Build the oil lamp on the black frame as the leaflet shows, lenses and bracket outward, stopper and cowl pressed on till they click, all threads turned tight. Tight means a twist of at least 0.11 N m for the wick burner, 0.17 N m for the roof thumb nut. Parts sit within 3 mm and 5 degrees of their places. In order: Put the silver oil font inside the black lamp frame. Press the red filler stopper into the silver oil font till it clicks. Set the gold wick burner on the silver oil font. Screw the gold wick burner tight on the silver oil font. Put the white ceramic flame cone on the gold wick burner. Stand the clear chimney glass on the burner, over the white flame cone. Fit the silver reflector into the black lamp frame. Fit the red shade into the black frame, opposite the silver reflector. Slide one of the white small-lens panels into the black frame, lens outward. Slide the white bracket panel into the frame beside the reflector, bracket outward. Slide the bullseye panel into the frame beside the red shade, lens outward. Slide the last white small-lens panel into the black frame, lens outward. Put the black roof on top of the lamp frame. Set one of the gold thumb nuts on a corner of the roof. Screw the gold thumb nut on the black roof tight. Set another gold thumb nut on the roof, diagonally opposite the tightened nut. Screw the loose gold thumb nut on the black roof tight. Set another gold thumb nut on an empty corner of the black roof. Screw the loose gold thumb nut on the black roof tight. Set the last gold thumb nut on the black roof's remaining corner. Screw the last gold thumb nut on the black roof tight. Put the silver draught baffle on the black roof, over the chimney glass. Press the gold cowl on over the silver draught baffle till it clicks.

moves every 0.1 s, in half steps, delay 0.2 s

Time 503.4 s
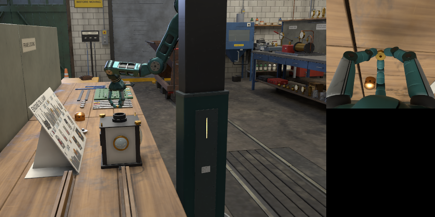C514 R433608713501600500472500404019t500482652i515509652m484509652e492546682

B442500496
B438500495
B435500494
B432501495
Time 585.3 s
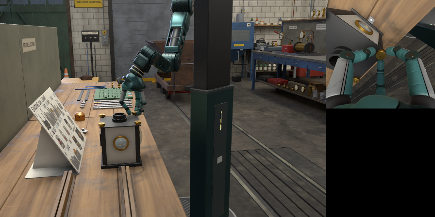C514 R467583582500600501588499547029t500478652i519511652m480512652e506540650

R499500502499446502500
R498500499499480502500
hold
hold
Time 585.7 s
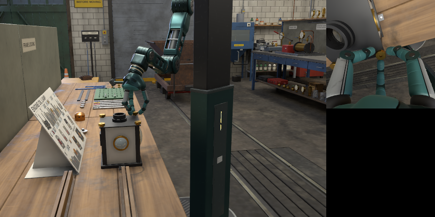C514 R467583582499600500560500580030t500477652i520512652m480512652e505542654

R501500503501506498500t500501500i499499500m502499500
R501500503501510498500t500504500i497498500m504498500
R499500502500512500500
R500500500500522500500t500504501i497498501m503498500
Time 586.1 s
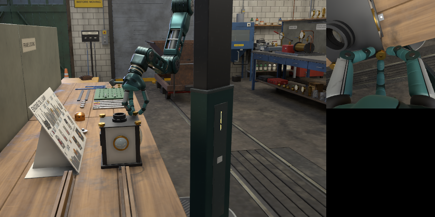C514 R467583582500600500563500577027t500478652i520511652m481511652e505542653

R502502501500560500500t500499500i499500500m502499499
R502502501500598500500t500504498i494497497m508495496
R500500500502614501500t500508496i490494494m511493494
R499498497502616501500t500510495i490494494m512493494
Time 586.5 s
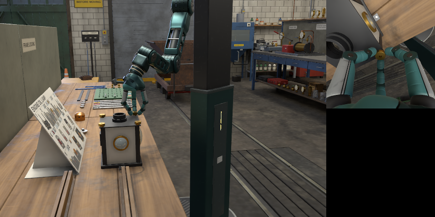C514 R468583582501600500594499533021t500480652i516509651m484509652e507540650

R499498497500618500500t500511495i490494494m513492493
R498498499500618500500t500511494i488493493m514491492
R498496499502616501500t500513494i486491492m516490491
R498496499502608501500
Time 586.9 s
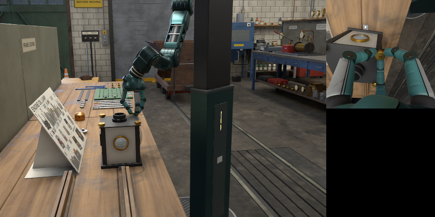C514 R468584582501600500585499448019t500482651i515509650m484509651e504529637

R497496501502568501500t500512494
R497496501500526500500i486491492
hold
hold
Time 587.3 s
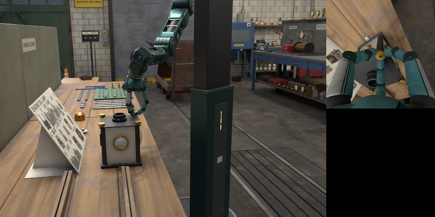C514 R468584582500600501557501418019t500482651i515509651m485509651e500518629

R497496501501494498500t500509496i489493495m512493494
R497496501501490498500t500503499i496498498m504497498
R497496501498486499500t500499500i501500500m499500500
R499498502498476499500t500499500
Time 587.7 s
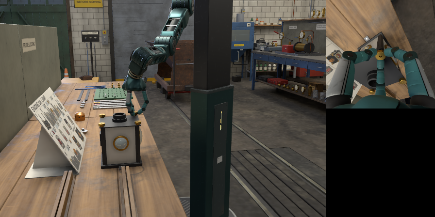C514 R468583582500600501559501419020t500482651i516509651m484509652e500518629

R500500500498440499500t500498500i501500500m499501500
R500500500498402499500i500500499
R502500501498384499500
R502500501500382500500
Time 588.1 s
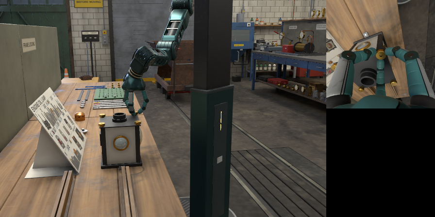C514 R467583582501600500593499462024t500479651i518510651m483510652e504528636

R499502502500384500500
R499502502498384499500
R499500502498384499500
R499500502497392501500
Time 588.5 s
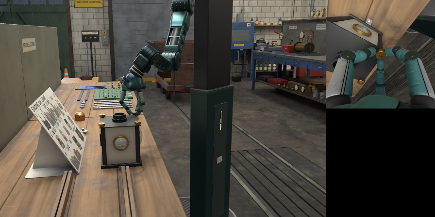C514 R467583582501600501592499539024t500479651i518510651m482510652e506539649

R498500499497432501500
R500500500498476499500m500500499
hold
hold
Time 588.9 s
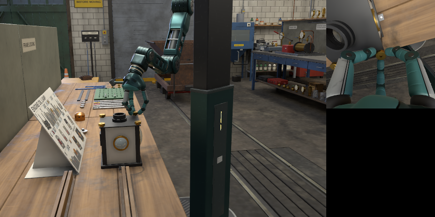C514 R467583582500600500561500580025t500479651i518510651m482511652e505542654

R499502502500504500500t500501501i503502502m501499501
R499502502500508500500t500499500i501501501m501500500
R500500500500514500500t500504498i495497498m506496497
R500500500501524498500t500509496i487492494m513492493
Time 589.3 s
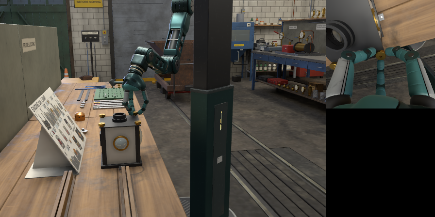C514 R467583582500600500564500577026t500479652i519511652m482510652e505542654

R500500500503560499500t500513494i484491491m517490490
R500500500502596501500t500507497i492495496m511494495
R500500500502612501500i492495496m511494494
R500498500500618500500t500508497i490494495m513492493
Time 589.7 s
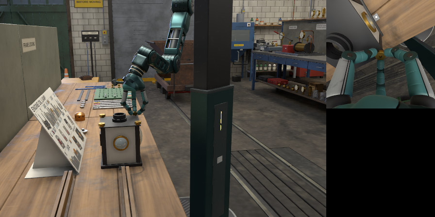C514 R467584582501600501590499543019t500482650i515509650m484509651e506540650

R501498498501618503500t500510496i488493494m515491492
R501500498502616501500t500511495i487493493m515491491
R499500497500616500500
R498498499500610500500
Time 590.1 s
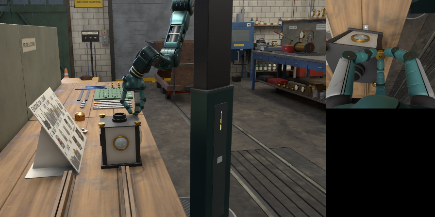C514 R468584582501600500585499448019t500482651i515509650m484509651e505529637

R497498501502568501500
R497498501
R497498501500504500500
hold
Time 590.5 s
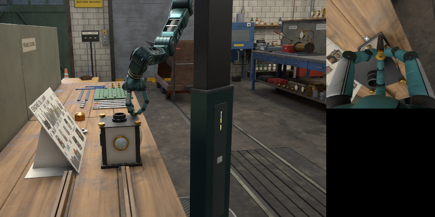C514 R468583582500600501557501418019t500482651i515509650m484509651e500518629

hold
R498498499498494499500t500508496i490494494m511493494
R498500499498490499500t500503499i496498498m504498498
R500500500498486499500t500499500i501500500m499500500
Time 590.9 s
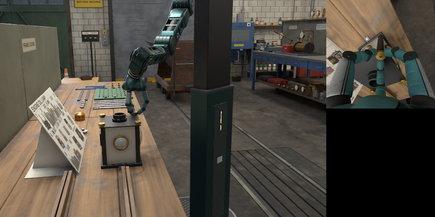C514 R468583582500600501557501418019t500483651i515509650m484509651e500518629

R500500500498476499500t500499500m499501500
R499500497498440499500t500499500
R501502498498402499500
R502502501500386500500
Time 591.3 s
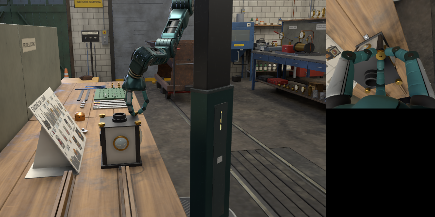C514 R467583582500600500576500435023t500480651i518510651m483510651e502524633

R501500503500382500500t500501499
R499500502500384500500
R499500502500384500500
R499500502498384499500
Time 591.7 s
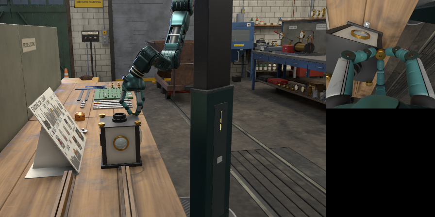C514 R468583582501600501599499517023t500480651i517510651m483510651e506537646

R499500502497392501500
R497500501497432501500
R500500500
hold
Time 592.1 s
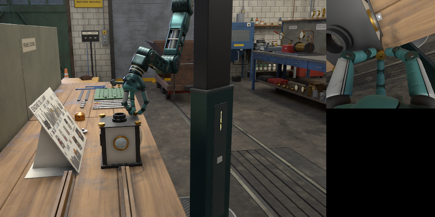C514 R467583582500600500562500579023t500480650i517510651m482510651e505542654

R500500500500500500500
hold
Ri499499499
Rt500498502i503502501m497502501
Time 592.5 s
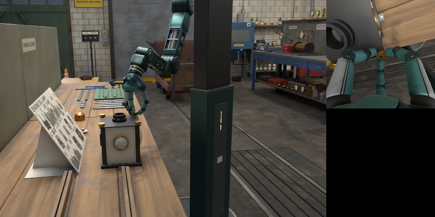C514 R467583582500600500561500580023t500481650i517510651m482510651e505542654

R500502500500504500500t500500502
R500502500500508500500t500501502i503502502
R502500501500514500500t500501499i497499499m503498499
R502500501500524500500t500507496i489493495m512493495
R501500503501560498500t500500501i497498501m503498501
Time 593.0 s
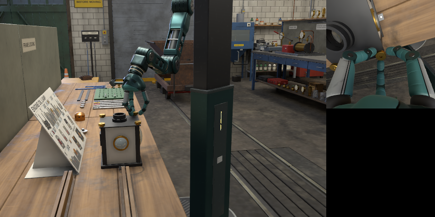C514 R467584582500600500567500574025t500481652i518511651m481511651e505542654

R502500501501596498500t500499501i502501501m498501501
R500500500502614501500t500506498i495497498m505497498
R501500498502618501500t500512494i487493492m513492492
R501498498502618501500t500514493i485491491m517490491
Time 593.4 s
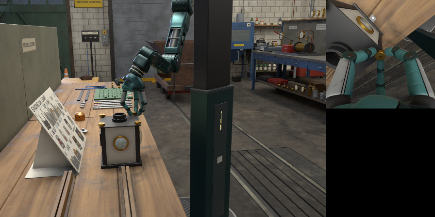C514 R467584582501600500597499523022t500480652i516509651m482510652e507538647

R499498497502616501500t500514494i485491492m517490491
R499498497502618501500
R498496499501610503500
R498496499502568501500
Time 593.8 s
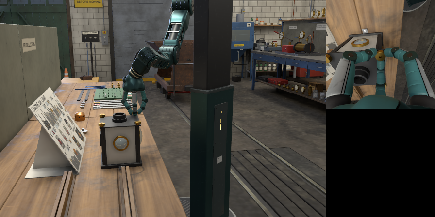C514 R468584582501600500579500438019t500482652i515509651m484509651e503525633

hold
R498496499498504499500
hold
hold
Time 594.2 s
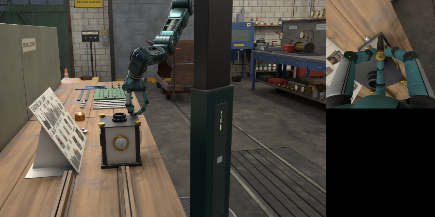C514 R468584582500600501556501417019t500483652i515509651m484509651e500517629

R498498499498494499500t500510495i488493493m512493493
R498498499500490500500t500503498i496498498m504498498
R500496500500486500500t500499500i501500500m499500500
R500496500500476500500t500499500
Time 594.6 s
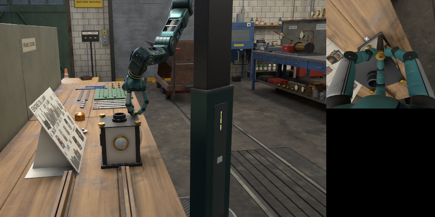C514 R467584582500600501560501420021t500482652i516509651m483510651e500518629

R499500497498440499500t500499500i501501500m499501500
R500502500498404499500t500498500i501501500m498501500
R501500503500388500500m499501500
R503500503500382500500i500500499
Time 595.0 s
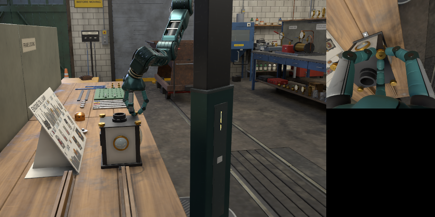C514 R467583582501600500593499462025t500479652i519511652m482510651e504528636

R501500503500382500500
R499502502500384500500t500499500
R499502502498384499500t500498500i501501501m499501501
R499500502498390499500m498501501
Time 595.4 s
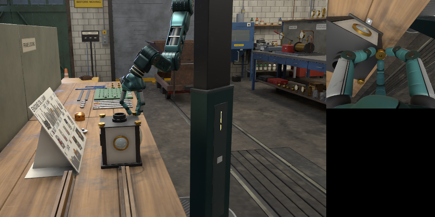C514 R468583582501600501593499538026t500478652i518511651m482511651e507539648

R497500501497432501500i502501501
hold
R502502501
hold
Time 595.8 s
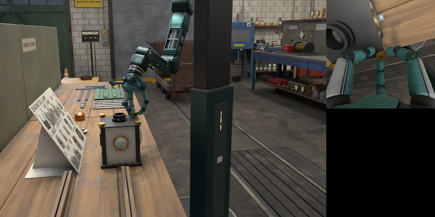C514 R467583582500600500561500580029t500477652i520512652m480511652e505542654

hold
hold
R499500502500504500500t500505500i497498500m504498500
R499500502500508500500
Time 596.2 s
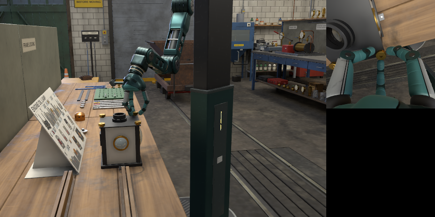C514 R467583582500600500561500579030t500477652i520512652m480512652e505542654

R502500501500512500500i497498500
R500500500500524500500t500501500i499499500m502499499
R500500500503560499500t500505497i494497497m507496496
R502500501503596499500t500506497i493496497m508495496
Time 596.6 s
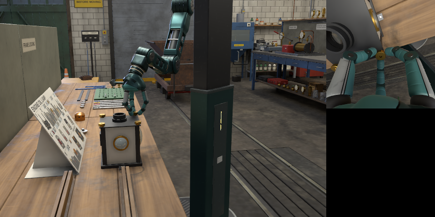C514 R467583582500600500569500572023t500481653i517510652m482510653e506542653

R501500498500614500500t500507497i493496497m509495496
R501500498499618502500t500508496i493496496m510494495
R500498500501616503500t500509496i491494495m511493494
R498498499502616501500t500510495i489493494m513493493
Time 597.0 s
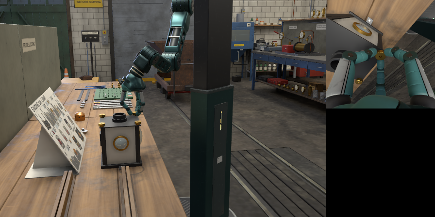C514 R468584582501600500600499500020t500482652i516509651m484509651e506536644

R499498497502618501500t500512494i488492493m515491492
R498498499500610500500t500513494i486491492m516490491
R497498501500568500500m515491491
Ri486491492
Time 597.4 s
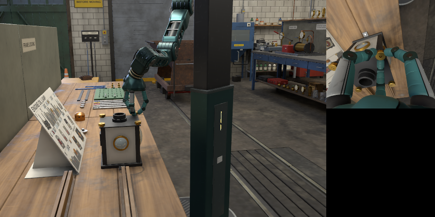C514 R468584582500600500565500424019t500482651i515509651m485509651e501521631

R500496500i486491492
hold
Rt500510496i489493494m512493494
R497498501500496500500t500503498i496498498m504497498
R497498501500492500500t500499500i501500500m499500500
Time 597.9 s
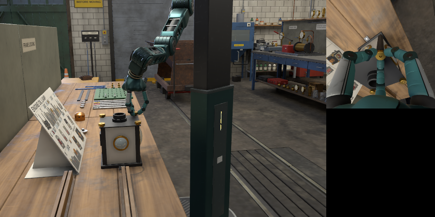C514 R468584582500600501557500418019t500482651i515509651m485509651e500518629

R500498500500488500500t500499500m499501500
R500498500498476499500t500498500i501501500m499501500
R500500500498440499500
R500502500498402499500
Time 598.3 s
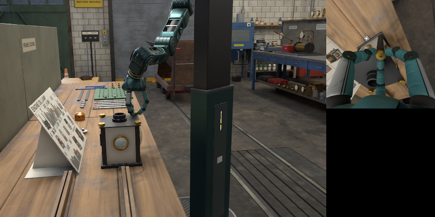C514 R467583582500600501563501422023t500480652i517510651m483510652e501520630

R501500503500386500500i500500499
R501500503500382500500
R501500503500382500500
R499500502499382502500t500499500m499501500
